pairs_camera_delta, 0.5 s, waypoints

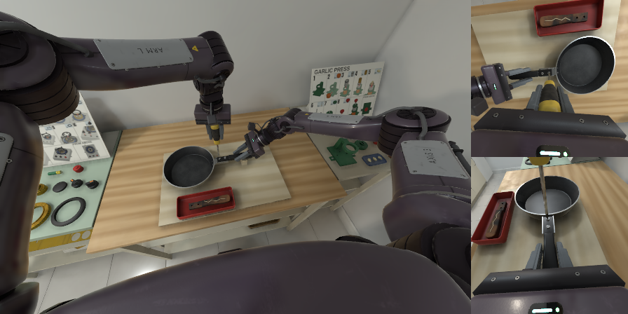R 7 -6 703, -75 50 42, -20 -79 58, 28. L -71 -78 577, -1 60 80, -100 1 -2, 29. Base. Camera 632, 0 -60 -80

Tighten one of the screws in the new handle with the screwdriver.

R: position x=+0 y=+0 z=+1 rotation rx=+0.1 ry=+0.0 rz=+0.1 grip=-28 | L: position x=+0 y=+3 z=+3 rotation rx=+0.0 ry=+26.6 rz=+34.9 grip=-29 | base forward=+0 left=+0 turn_left=+0.0
